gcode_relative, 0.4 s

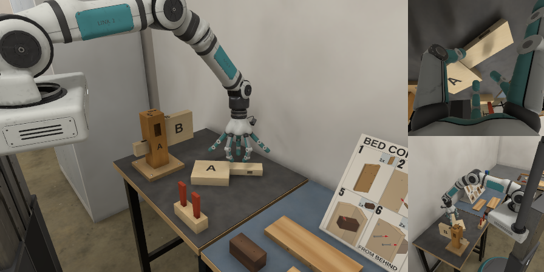R 645 178 875, -9 -18 -98, -44 -88 20, 66, tips 0 -44 146, 113 -37 129, 24 32 146, -23 32 147, -110 -36 132. Base. Camera 220 -682 1434, 29 85 -44, 94 -34 -4

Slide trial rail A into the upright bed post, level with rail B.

G91 G1 X9.5 Y-2.3 Z0.7 A-0.6 B0.4 C0.0 S67.6
M100 (little) -0.9 -0.2 -0.5
